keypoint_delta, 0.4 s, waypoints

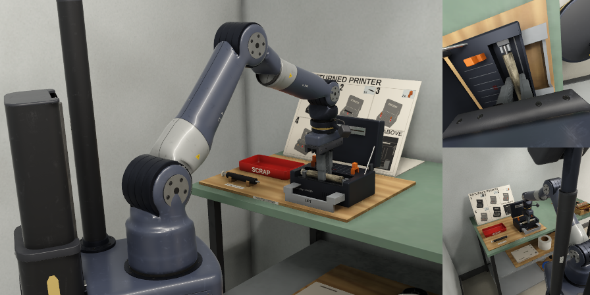R 251 531 1632, 2 100 2, -68 3 -73, 17. Base. Camera 608, -1 26 97, 100 5 0

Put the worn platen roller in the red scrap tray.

R494466503488501488511500513 B501500500
